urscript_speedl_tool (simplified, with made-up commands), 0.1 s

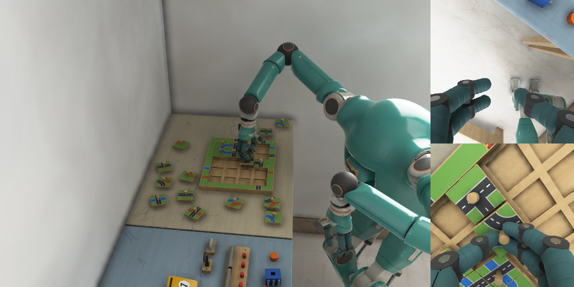R 106 1150 1602, -1 100 -1, -70 -1 -71, 3, tips 0 -12 146, 12 9 147, -12 7 147. L 327 1059 1003, 0 100 -1, -37 1 93, 27, tips 0 23 145, 12 -21 146, -12 -21 146. Base. Camera 1199, -1 56 83, 100 2 0

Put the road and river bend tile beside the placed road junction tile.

right: speedl(in_tool([-0.004, 0.003, 0.027, -0.03, -0.06, -0.03]), a=5)
right: rq_move(255)
right: set_thumb([0.000, 0.000, 0.000])
right: set_index([0.000, 0.000, 0.000])
right: set_middle([0.000, 0.000, 0.000])
left: speedl(in_tool([0.000, 0.000, 0.000, 0.00, 0.00, 0.00]), a=5)
left: rq_move(200)
left: set_thumb([0.000, 0.000, 0.000])
left: set_index([0.000, 0.000, 0.000])
left: set_middle([0.000, 0.000, 0.000])
set_base([0.000, 0.000, 0.00])
